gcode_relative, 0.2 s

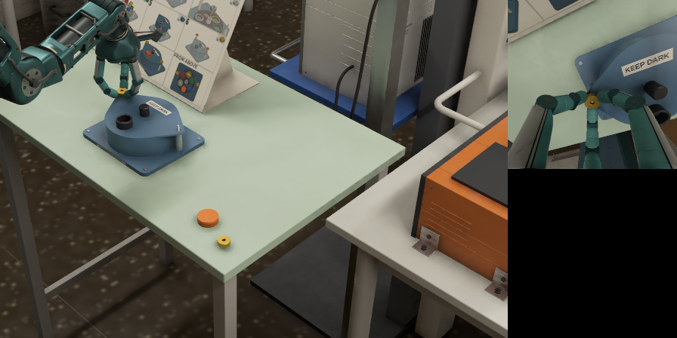R 491 256 956, -1 0 -100, -59 -81 1, 18, tips 0 -18 151, 15 9 151, -15 9 151. Base. Camera -88 -1269 1979, 41 68 -61, 86 -51 1

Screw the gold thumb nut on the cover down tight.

G91 G1 X0.5 Y0.2 Z0.2 A-0.1 B0.0 C-7.7 S4.8
M100 (thumb) 0.0 -12.5 6.0
M100 (index) 13.3 7.4 6.6
M100 (middle) -15.0 9.0 9.0
